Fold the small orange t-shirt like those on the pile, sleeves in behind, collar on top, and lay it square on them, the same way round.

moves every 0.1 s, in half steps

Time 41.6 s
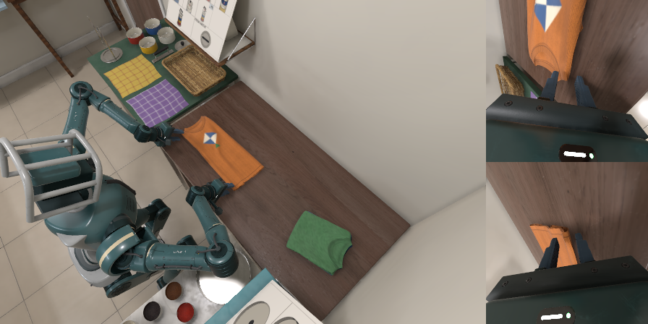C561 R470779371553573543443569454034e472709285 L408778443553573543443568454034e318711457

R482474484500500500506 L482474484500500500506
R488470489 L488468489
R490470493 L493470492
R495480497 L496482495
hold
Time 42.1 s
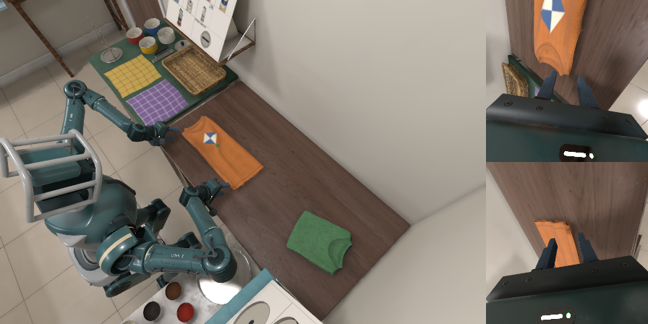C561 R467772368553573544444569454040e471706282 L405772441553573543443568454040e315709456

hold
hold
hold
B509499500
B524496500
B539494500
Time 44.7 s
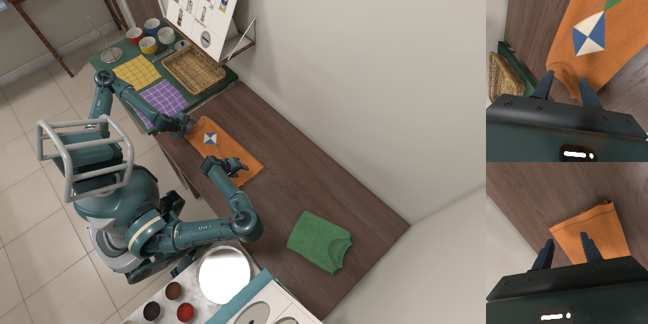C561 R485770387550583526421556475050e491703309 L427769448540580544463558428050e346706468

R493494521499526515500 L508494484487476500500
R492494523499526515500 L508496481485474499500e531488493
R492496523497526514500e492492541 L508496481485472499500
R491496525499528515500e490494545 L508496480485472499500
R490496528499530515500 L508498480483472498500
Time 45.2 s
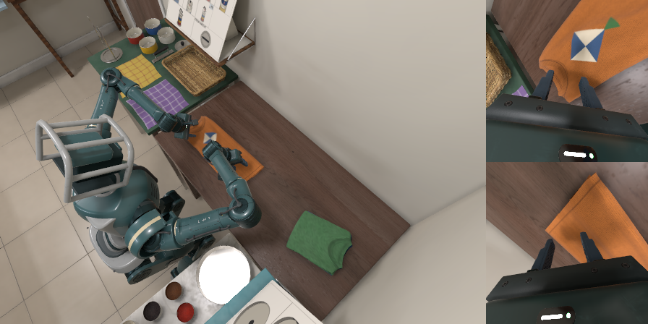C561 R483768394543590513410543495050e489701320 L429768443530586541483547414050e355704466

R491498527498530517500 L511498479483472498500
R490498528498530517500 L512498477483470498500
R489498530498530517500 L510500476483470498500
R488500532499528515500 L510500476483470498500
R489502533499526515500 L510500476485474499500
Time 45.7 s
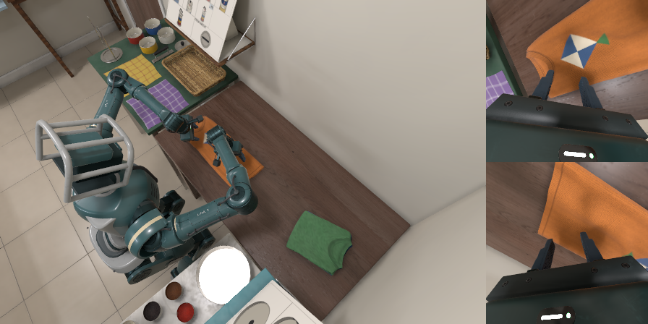C561 R480768401530595501407529520050e487703330 L432767437521592534509533406050e362705465

R491500534500524513500 L513502475487476500500
R489500535501522512500 L514502473488478501500
R489502535499522511500 L514502473489480499500
R489502537498522512500 L514502473488480498500
R489502537498520512500 L513504475488480498500
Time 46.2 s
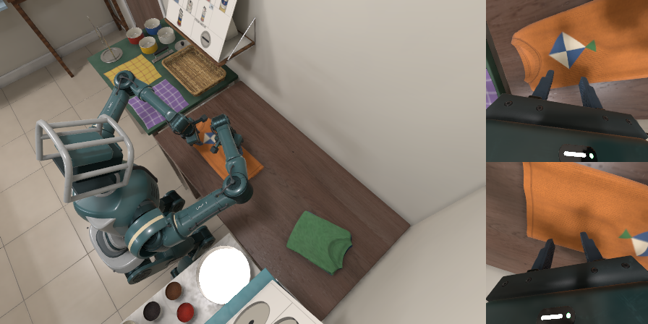C561 R477769411518598494410518540050e483706341 L435768430515595527528522407050e369706463

R488502536501520512500 L514504473488478498500
R488502536502520510500 L514504473489480499500
R489502537499520511500 L514504473489482499500
R490504536499518511500 L515504476489482499500
R490504536500518509500 L515504476489482499500
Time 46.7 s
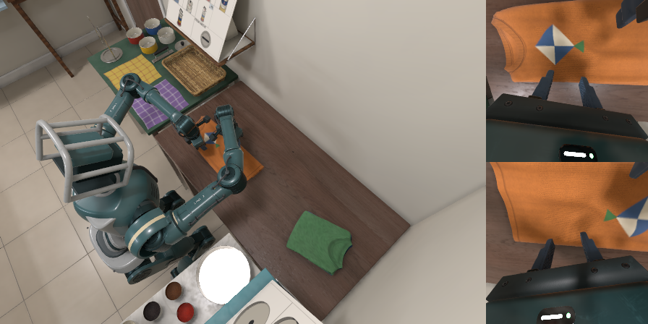C561 R474769421506599491418510556050e478709350 L439769423512597519546512412050e375708460

R489504533500518509500 L513504475491482500500
R489502533500516509500 L512504477491484500500
R490502531500514509500 L511504479491484500500
R491504529500514509500 L511506479492486498500
R492504528499512506500 L510506481492488498500
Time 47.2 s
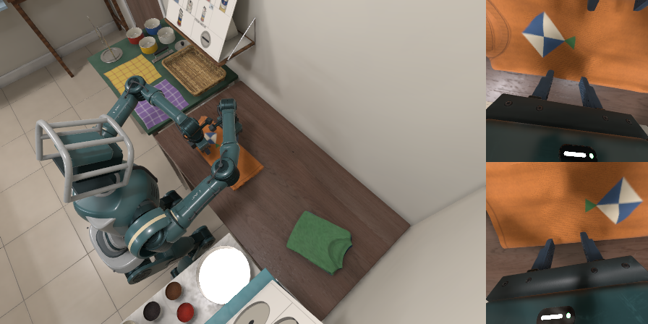C561 R472770428497600491426504567050e472713359 L442770417510599513558505419050e379710458

R493504526499512506500 L509504482494488499500e510498494
R494504524500510504500 L508504484494490499500
R494504520500510504500 L509502487496492500500
R494502515500508504500 L506504489496492500500
R497500510 L504502493
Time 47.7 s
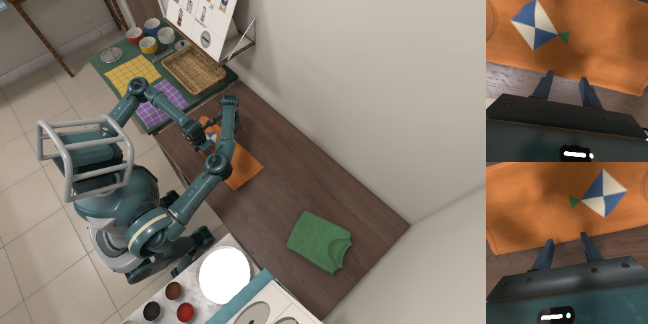C561 R470771435490599490433500575050e466716365 L444771413509599509566500425050e382710457

hold
hold
hold
R502508501 L499508502
R501516503 L500516500
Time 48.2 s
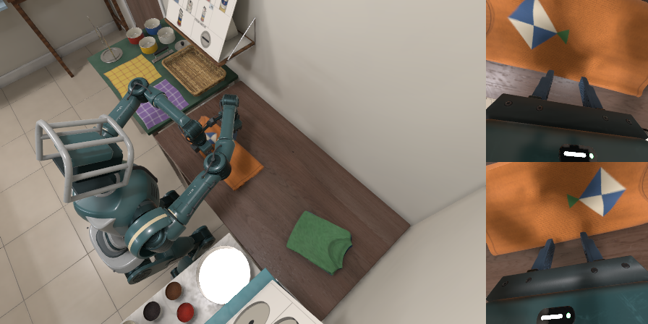C561 R470772435490599491434500575050e465716366 L444772412509599508566500425050e382710457

R501524503 L500524500
R501528503 L500528500
R503530504 L500530500
R503528504 L500528500
R501526503 L500524500
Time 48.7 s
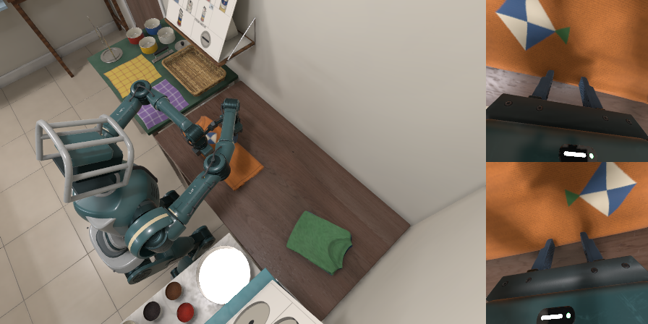C561 R470779436490599490434500575050e464720367 L444779412509599508566500425050e383714457

R501520503 L500520500
R499510502 L500510500
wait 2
L500500500
hold
R500504500 L500504500
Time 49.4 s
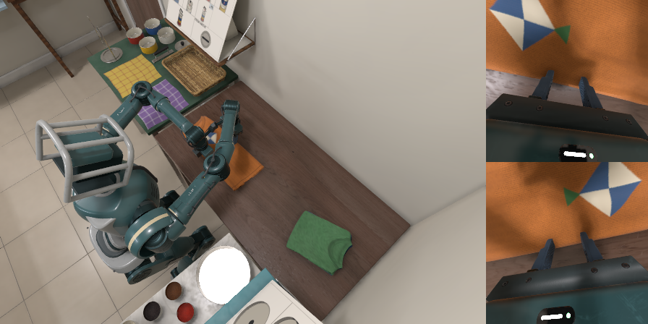C561 R470782436490599491434500575050e463721368 L444782412509599508566500425050e383716457

R500506500 L500506500
R500508500 L502506501
R498508499 L502506501
R498508499 L500508500
R500508500 L500508500
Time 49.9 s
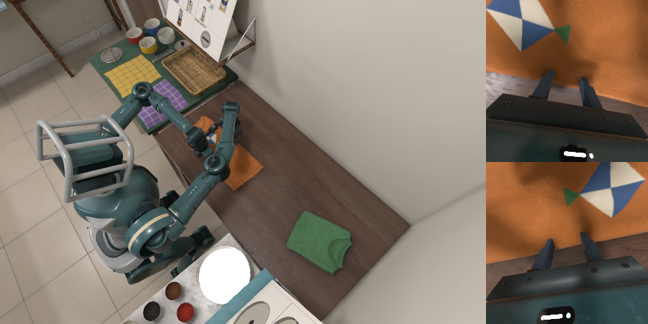C561 R470784436490599490434500575050e464722367 L444783412509599508566500425050e383716457

R500508500 L500508500
R498508499 L502508501
R498508499
R500508500
R500508500
R500510500
hold
R500508500
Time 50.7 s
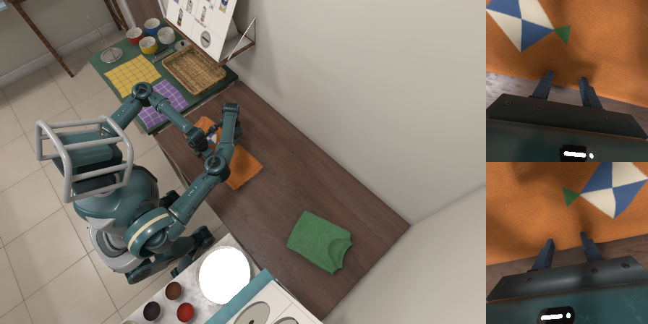C561 R470785436490599491434500575050e464723367 L445784412509599508566500425050e383717457

hold
L499508502
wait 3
R500508500500500500493 L502508501500500500494
hold
hold
L499506502
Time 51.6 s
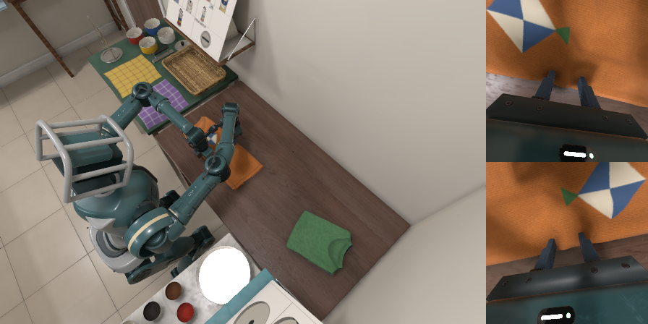C561 R470785436490599491434500575043e464723367 L445784412510599508566499425044e383717457

R501508498499500502493 L499506502499500502492
L499508502
hold
hold
R500510500500500500492 L500508500500500500493
hold
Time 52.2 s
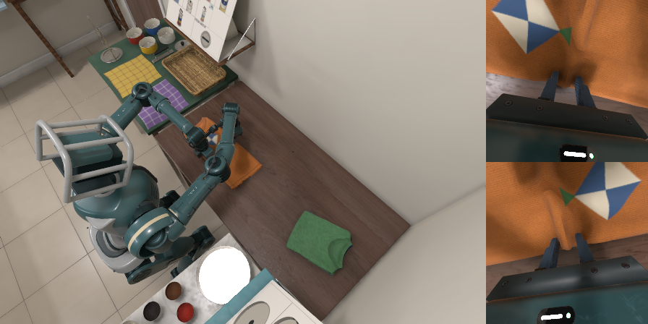C561 R470785436490599491434500575029e464723367 L445784412509599508566499425030e383717457

R500508500
hold
R500508500499500502493 L499508502500500500493
hold
hold
L500506500
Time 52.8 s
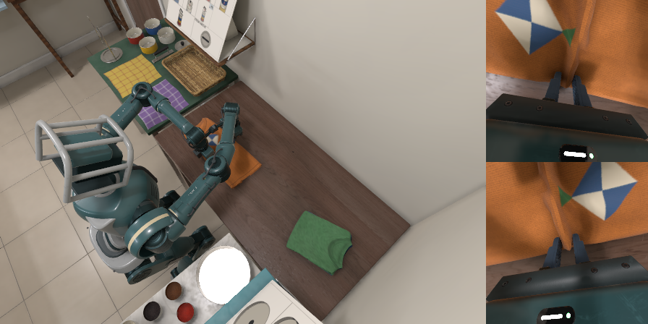C561 R470785436490599491434500575023e464723367 L445784412510599508566499425023e383717457

R500510500500500500492 L500506500500500500492
L500508500
R501508498
hold
R500508500499500502494 L500508500499500502493
